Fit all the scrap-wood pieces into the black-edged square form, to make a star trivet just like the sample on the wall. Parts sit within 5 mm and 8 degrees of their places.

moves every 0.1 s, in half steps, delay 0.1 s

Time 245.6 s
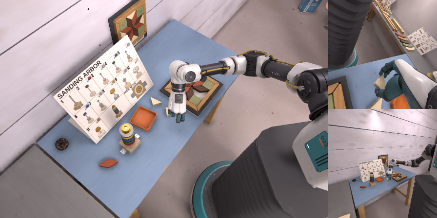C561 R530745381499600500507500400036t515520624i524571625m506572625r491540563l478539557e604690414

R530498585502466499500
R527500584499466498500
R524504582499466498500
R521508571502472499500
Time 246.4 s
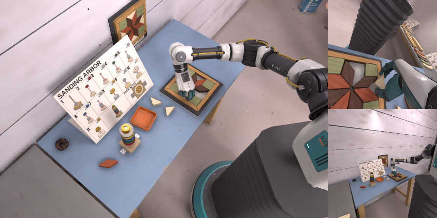C561 R538748409499600500543500410036t515520624i524571625m506572625r491540563l478539557e601686416

hold
hold
hold
hold
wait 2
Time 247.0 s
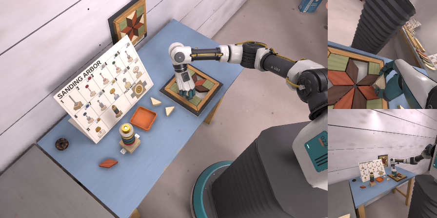C561 R538749410500600500544500410036t515520624i524571625m506572625r491540563l478539557e601686416

R499502496500502500500
R496506495500504500500
R496508495
R499508498
R502510499
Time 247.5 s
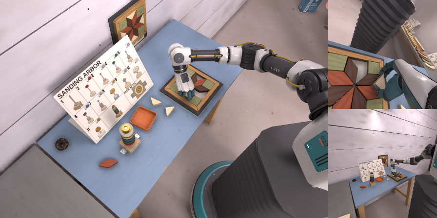C561 R538751409500600500542500409036t515520624i524571625m506572625r491540563l478539557e600688414

R501510497
Rt500502500i500501500m501500500r499500501
Rt500498500i500504500m500504500r500500502l500500502
Rt500496500i500506500m500506500r500500502
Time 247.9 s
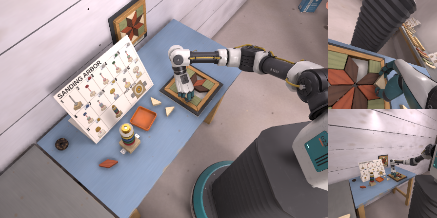C561 R538753409500600500542500409037t515520624i524572625m506572625r490540563l478539557e599690413

Ri499505500m500505500r500500502
Rr500500502l501500501
Ri500501500
hold
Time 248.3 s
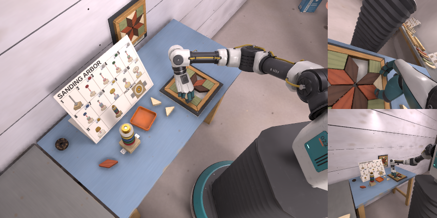C561 R538753409500600500542500409046t515516624i524578625m506578625r490540566l479539559e600690413

hold
R502484499
R501472497501502502500
R499466490501508502500
R497468478500516500500
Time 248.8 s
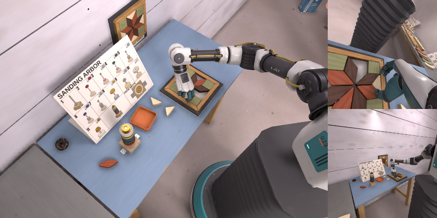C561 R537749409499600501540501408047t515516624i524578625m506578625r490540566l479539559e601686416

R493478466499526498500
R489488459498534501500
R488496456498538501500
R487498452498542501500
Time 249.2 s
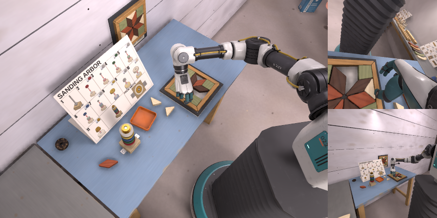C561 R535747402500600500520500402047t515516624i524578625m506578625r490540566l479539559e604682420

R486498450500542500500
R486496450501542502500
R487496452501542502500
R487496452498540501500
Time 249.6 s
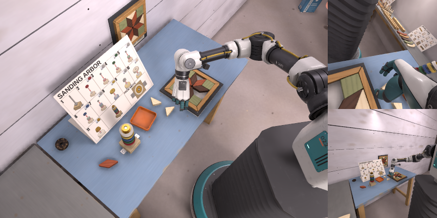C561 R532747392500600501491501400047t515516624i524578625m506578625r490540566l479539559e608678422

R487498454498538501500
R486498456501538502500
R486498458501536502500
R488498458500534500500
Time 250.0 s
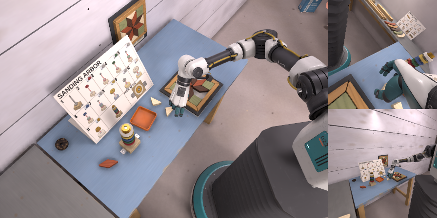C561 R530747384500600501465501406047t515516624i524578625m506578625r490540566l479539559e611678423

R489498459498534501500
R490498461500532500500
R490498461501532502500
R487496460501534502500
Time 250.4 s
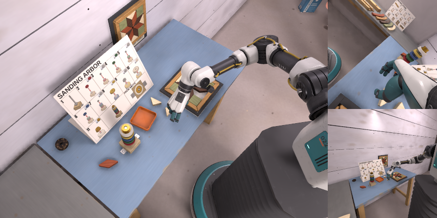C561 R527747376500600500445500416047t515516624i524578625m506578625r490540566l479539559e614686419

R488498458500534500500
R488498458500534500500
R488498458500534500500
R487496460501534502500
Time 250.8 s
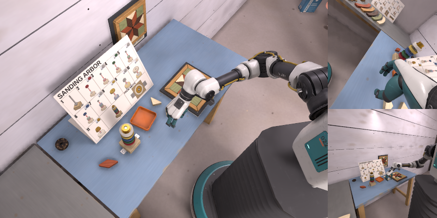C561 R525747369500600500427500432047t515516624i524578625m506578625r490540566l479539559e618700409

R488496462501532502500
R490498468500528500500
R492498475500520500500
R496498480500514500500
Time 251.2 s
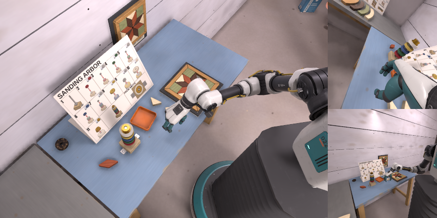C561 R523747362500600500415499447047t515516624i524578625m506578625r490540566l479539559e619712395

hold
hold
R499498498
hold
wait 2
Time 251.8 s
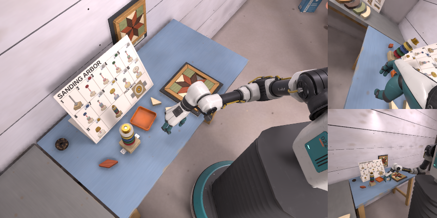C561 R522747361499600500414499450047t515516624i524578625m506578625r490540566l479539559e619714392

hold
R499498498
hold
hold
R499498496
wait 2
B503503500
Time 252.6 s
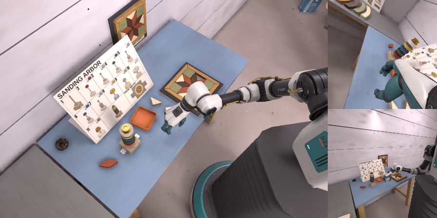C561 R522747361499600500414499450047t515516624i524578625m506578625r490540566l479539559e619714392

B511510501
B522521502
B531530502
B537536502
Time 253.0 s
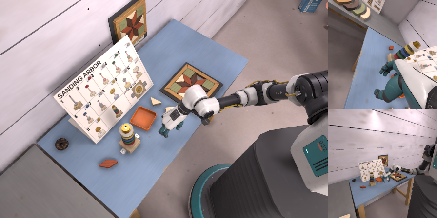C561 R516747352499600500414499449047t515516624i524578625m506578625r490540566l479539559e611715381

B540539503
B538538503
B532531502
B523522501
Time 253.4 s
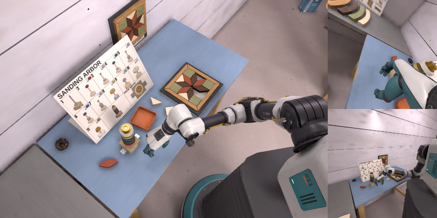C561 R501747331500600500414500449047t515516624i524578625m506578625r490540566l479539559e598714364

B511511501
hold
hold
hold
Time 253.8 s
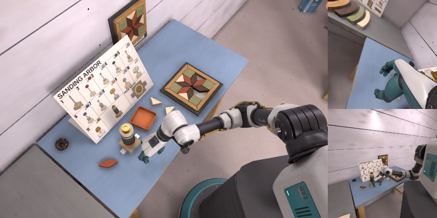C561 R500747329499600500414499449047t515516624i524578625m506578625r490540566l479539559e596713362

hold
R497498490502502499500
hold
hold
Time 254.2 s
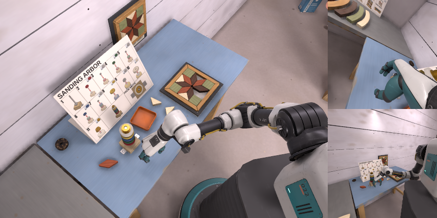C561 R499747329500600501414500449047t515516624i524578625m506578625r490540566l479539559e596714360

hold
R498496494500504500500
R492496488500508500500
R485496480500514500500
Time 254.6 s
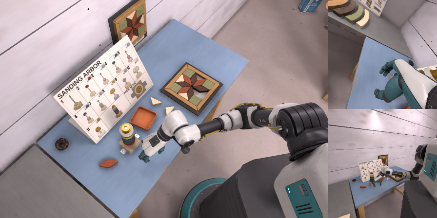C561 R499747328500600500412500452047t515516624i524578625m506578625r490540566l479539559e595716358

R479496475500518500500
R476498470500524500500
R471498467500528500500
R466498467502532499500
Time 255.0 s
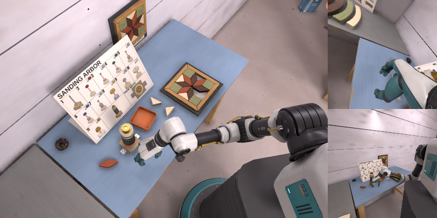C561 R494747323500600500406500466047t515516624i524578625m506578625r490540566l479539559e592722342

R462498466503534501500
R460498469501536502500
R459496471500538500500
R457496476500540500500
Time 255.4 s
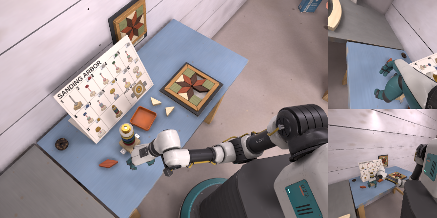C561 R486747317500600500400500490047t515516624i524578625m506578625r490540566l479539559e585725323

R457496478502538499500
R457498482503538501500
R456496487501538502500
R457496491501538502500
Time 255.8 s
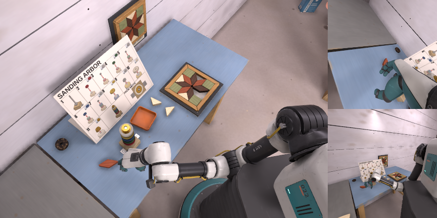C561 R477747314500600500401500517047t515516624i524578625m506578625r490540566l479539559e577723310

R456496495501538502500
R456496500500540500500
R455496504500540500500
R456496508503538501500
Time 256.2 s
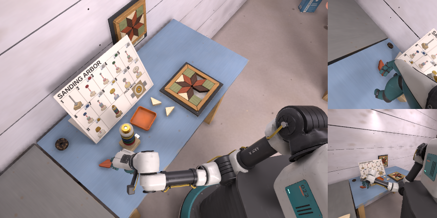C561 R468747314500600500410500543047t515516624i524578625m506578625r490540566l479539559e567719305

R456496512503538501500
R452496515500538500500
R454496519500538500500
R453500524500538500500
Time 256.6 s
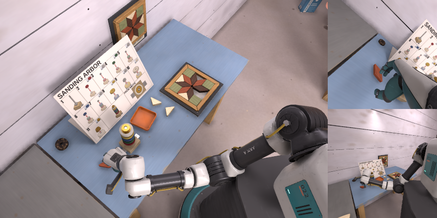C561 R458747317500600500424500565047t515516624i524578625m506578625r490540566l479539559e556712304

R457504524501536502500
R466506524501528502500
R476510518501520502500
R487510511500512500500
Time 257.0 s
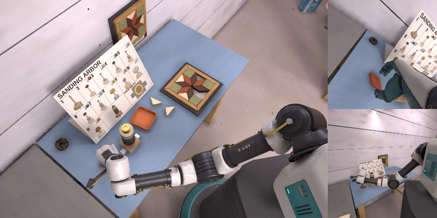C561 R450749322500600500439500579047t515516624i524578625m506578625r490540566l479539559e546706305

R493512504500508500500
hold
hold
R502498499
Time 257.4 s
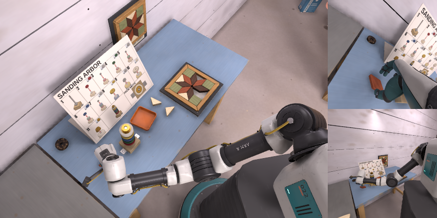C561 R449751323500600500442500581047t515516624i524578625m506578625r490540566l479539559e545704305

hold
hold
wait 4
R504494499
hold
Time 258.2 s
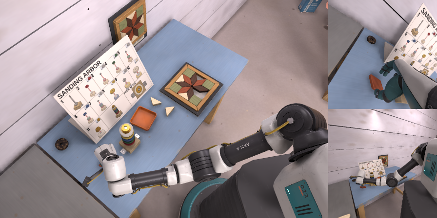C561 R449751323500600500442500581047t515516624i524578625m506578625r490540566l479539559e545704306

hold
hold
R504508499
R506520498t500504500i500496500m500496500
R504528499i500498500m500498500r500500499
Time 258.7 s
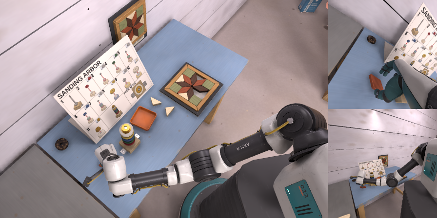C561 R450753323500600500442500581045t515517624i524577625m506577625r490540566l479539559e545705306

R502526499t500504500i500496500m500496500r499500500
R502518499t500504500i500495500m500495500
R502512499
Rt500503500i500497500m500496500
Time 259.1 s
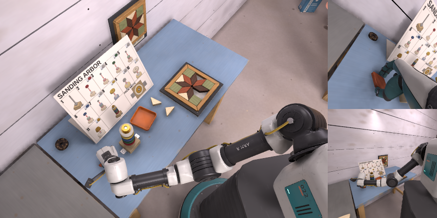C561 R450758323500600500442500581034t516522624i524571625m506571625r490540566l479539559e545704306

Rt500503500m500499500r500500499
Rt500505499i500498499m500498499r501500497l500500498
hold
Rt500505499i499497500m500497499r500500497l500500497
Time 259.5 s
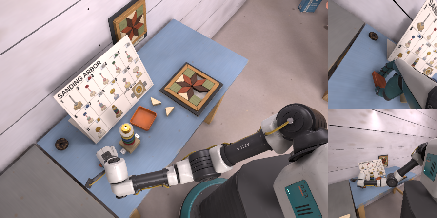C561 R449758323500600500442500581032t515523624i524570625m506570625r490540564l479539558e545704306

Rr500500497
Rl501501498
Rr500501498l501501498
hold
hold
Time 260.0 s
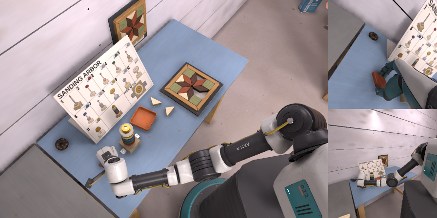C561 R449758323500600500442500581032t515523624i523570625m506570625r490541560l479540554e545704306

R503484497r499501499l500500499
R503468497
R503450497
R504436499
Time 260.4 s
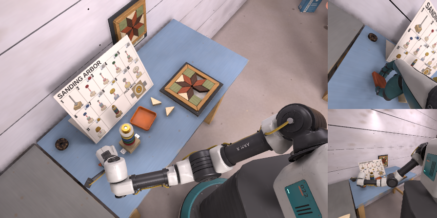C561 R450753323500600500442500581032t515523624i523570625m506570625r490541559l479540554e545705306

R502420499
R502404499
R504394499
R504388499500502500500
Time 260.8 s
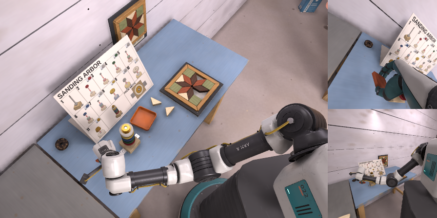C561 R450736323499600500442500581032t515523624i523570625m506570625r490541559l479540554e544703305

R504386501
R507386502500502500500
R508388504502502499500
R508386504502504499500
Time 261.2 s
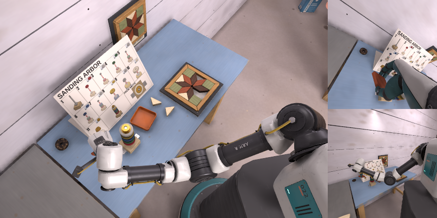C561 R451714324499600500443499582032t515523624i523570625m506570625r490541559l479540554e539698304

R510386505500506500500
R515390508500508500500
R522412516500510500500
R529436524499514498500
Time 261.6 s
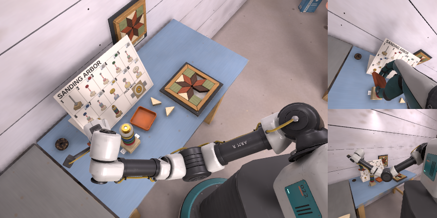C561 R453694326499600500447499585032t515523624i523570625m506570625r490541559l479540554e533691304

R529466526499516498500
R524484524500514500500
R514494512500508500500
hold
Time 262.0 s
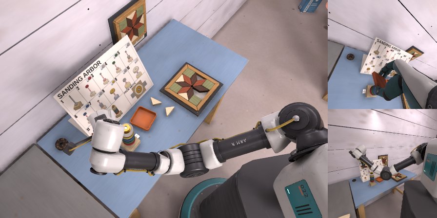C561 R457690330499600500455500589032t515523624i523570625m506570625r490541559l479540554e532690306

R503496497
hold
hold
B500500497
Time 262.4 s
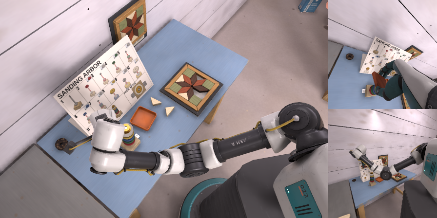C561 R457690330500600500455500589032t515523624i523570625m506570625r490541559l479540554e532690306

B500500488
B501500475
B501501462
B500501451
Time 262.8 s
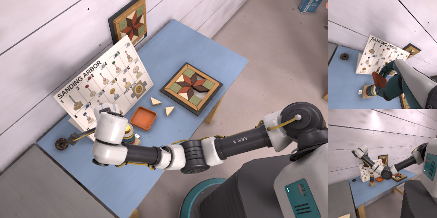C561 R461690341500600500462500592032t515523624i523570625m506570625r490541559l479540554e534690311

B500500442
B501500434
B501501429
B501501426
